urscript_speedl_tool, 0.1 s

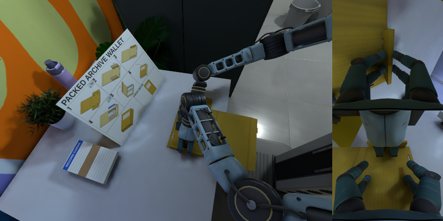R 32 614 264, -25 52 -81, -95 0 30, 80, tips 19 -48 131, 19 48 131, -19 48 131, -19 -48 131. L 1 624 159, -15 86 -49, -26 -51 -82, 7, tips 18 14 130, 19 -9 128, -19 -9 127, -19 14 130. Base. Camera 644, -11 87 48, 99 13 0

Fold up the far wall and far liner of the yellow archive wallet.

speedl(in_tool([-0.002, -0.001, -0.004, 0.00, 0.00, 0.00]), a=5) # right
rq_move(71) # right
set_thumb([0.000, 0.000, 0.000]) # right
set_index([0.000, 0.000, 0.000]) # right
set_middle([0.000, 0.000, 0.000]) # right
set_ring([0.000, 0.000, 0.000]) # right
speedl(in_tool([0.003, 0.008, -0.007, 0.37, 0.02, 0.01]), a=5) # left
rq_move(234) # left
set_thumb([0.000, 0.013, 0.003]) # left
set_index([0.000, -0.011, 0.001]) # left
set_middle([0.000, -0.011, 0.000]) # left
set_ring([0.000, 0.013, 0.002]) # left
set_base([0.000, 0.000, 0.00])
